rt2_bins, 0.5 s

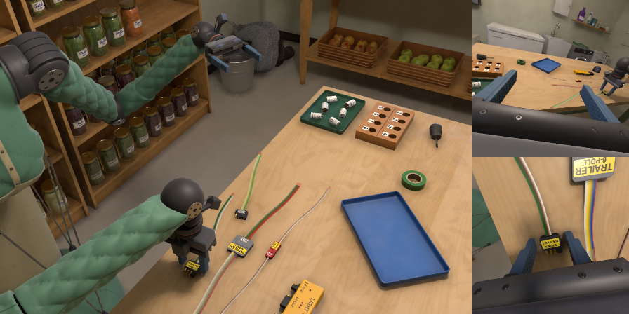R 683 213 17, 0 0 -100, 96 27 0, 50. L 381 717 220, 98 -18 -7, -18 -98 4, 110. Camera 1231 -161 874, -55 53 -64, 73 69 -5

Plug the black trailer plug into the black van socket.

0 128 129 125 130 128 128 237 128 128 128 128 128 128 0
